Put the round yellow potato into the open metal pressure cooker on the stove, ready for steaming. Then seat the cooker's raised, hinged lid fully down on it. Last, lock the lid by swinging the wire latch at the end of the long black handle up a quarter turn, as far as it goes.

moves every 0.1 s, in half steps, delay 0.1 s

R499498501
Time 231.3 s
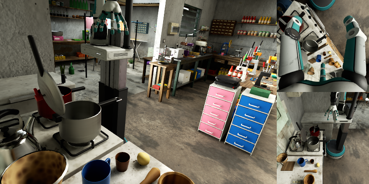C522 R466511503500600500575500434158t500410647i585472647m553573647r447573647l415472647e430429597

R503502492497496500500t500504500i496501500m498497500r502497500l504501500
R513508475493490498500t500507500i493502500m496494500r504494500l507502500
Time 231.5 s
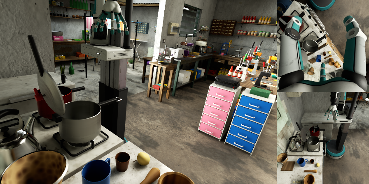C522 R466511503500600500575500434158t500410647i585472647m553573647r447573647l415472647e430429596

R526516451489482496500t500510500i491503500m494492500r506492500l509503500
R539524426485476495500t500510500i491503500m494492500r506492500l509503500
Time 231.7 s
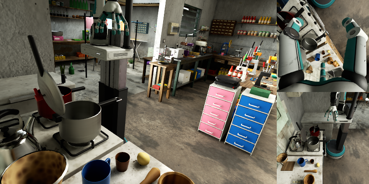C522 R468512499501600497578497438152t500416647i580474647m550568647r450568647l420474647e431429595

R547528408480472496500t500509500i490503500m494492500r506492500l510503500
R550532400478468496500t500506500i490504500m494491500r506491500l510504500
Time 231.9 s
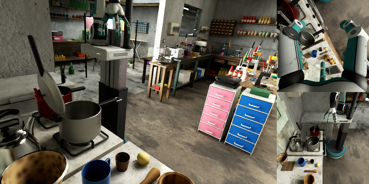C522 R473515490503600491584493446139t500422647i574476647m546563647r454563647l426476647e433430589

R552532395475464496500t500505500i490504500m494491500r506491500l510504500
R553532394473462497500t500505500i490504500m494491500r506491500l510504500
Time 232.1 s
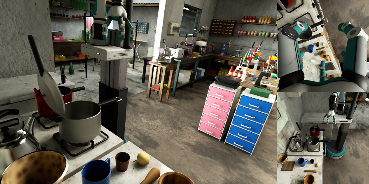C522 R479519478506599484590488458128t500426647i568478647m542558647r458558647l432478647e437431582

R555532396472460501500t500506500i490503500m493491500r506491500l510503500
R555534396470458502500t500507500i496501500m497497500r503497500l504501500
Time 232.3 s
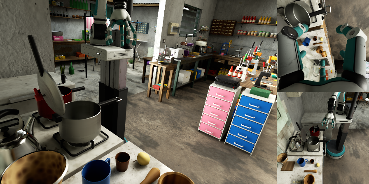C522 R485522466509597476595485472118t500430647i562480647m539553647r461553647l438480647e440434574

R555532396470456505500t500508500i496501500m497497500r503497500l504501500
R553532394470456505500t500509500i496501500m498497500r502497500l504501500
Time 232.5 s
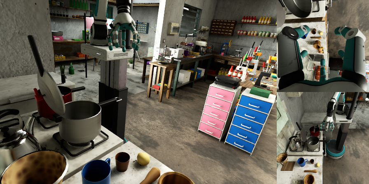C522 R491526455512594468598484489110t500434647i559481647m536550647r464550647l441481647e444437566

R555532393468458507500t500501500i494502500m496494500r504495500l506502500
R553534394468460509500t500509499i480506497m488483497r512483497l520506497
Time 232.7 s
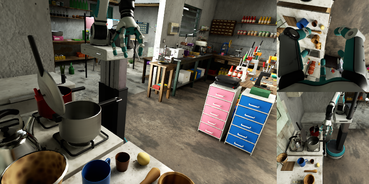C522 R497530443515591461599486507103t500439647i557482647m535548647r465548647l443482647e447441559

R553536397468462512500t500499500i499500500m500500499r500499500l501500500
R551540401468464512500t500502500m503504500l496499500
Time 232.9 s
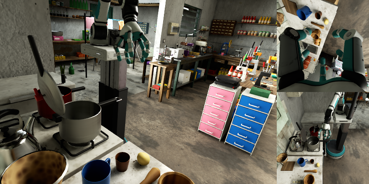C522 R503534431518587454597492522088t500442647i547485646m529540646r471540646l453485646e451447551

R545552412468466512500t500502500i507498501m505506501r496506501l493498501
R537566424471470512500t500501500i505499500m503504501r498504500l495499500
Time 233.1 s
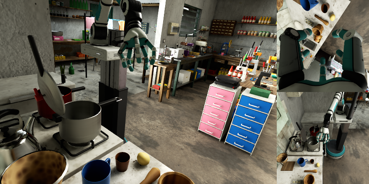C522 R509539420520583447594500535096t500441647i552483647m532545646r467544647l448483647e455454544

R528576441474474513500m501502500r499502500l498499500
R520582456478476511500
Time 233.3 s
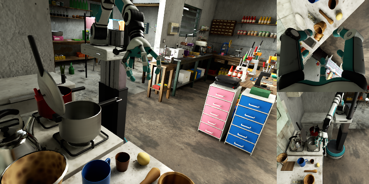C522 R513546412522579442589508545097t500443647i554483647m534546647r467546647l446483647e458461538

R512572474482480510500
R505552485487486509500
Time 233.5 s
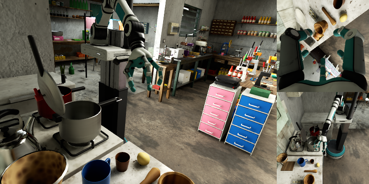C522 R515555408524575439585515551099t500442647i555482647m534547647r466546647l445482647e460468533

R503528495493490507500
hold
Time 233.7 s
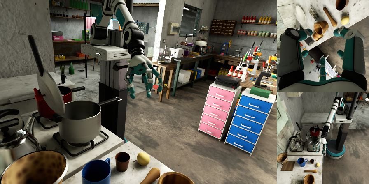C522 R515560406524574437582520554099t500442647i555482647m534547647r466547647l445482647e461472531

hold
R498498504
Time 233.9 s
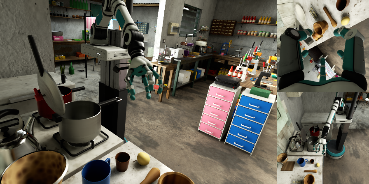C522 R516561406524574437581521555099t500442647i555482647m534547647r466547647l445482647e461473531

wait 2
R497496505
hold
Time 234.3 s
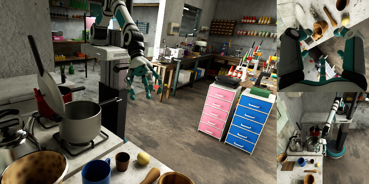C522 R516561406524574437581521555099t500442647i555482647m534547647r466547647l445482647e461473531

hold
hold
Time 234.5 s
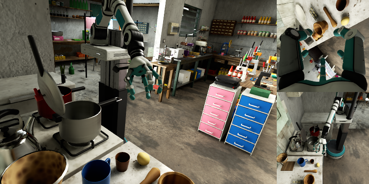C522 R515561406524574437581521555099t500442647i555482647m534547647r466547647l445482647e461472531

hold
R501500504
R501508504e503516497
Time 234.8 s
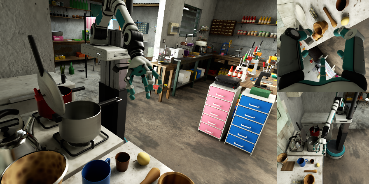C522 R515561406524574437581521555099t500442647i555482647m534547647r466547647l445482647e461472531

R498518504e503528497
R498528504e501538499
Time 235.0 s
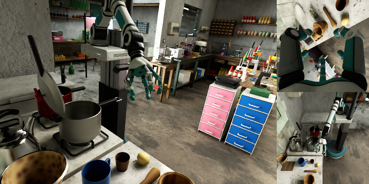C522 R516562406524574437581521555099t500442647i555482647m534547647r466547647l445482647e461473531

R500536503e503546497
R500544503e504550496
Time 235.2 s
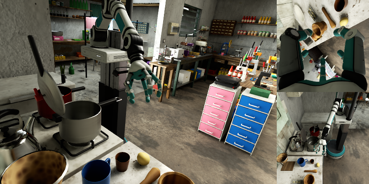C522 R515566406524574437581521555099t500442647i555482647m534547647r466547647l445482647e461476531

R500548503e503552495
R498546504e504550496
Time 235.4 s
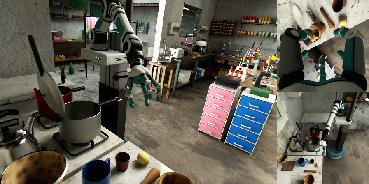C522 R516572406524574437581521555099t500442647i555482647m534547647r466547647l445482647e461481531

R498542504e503548497
R498534504e501546499
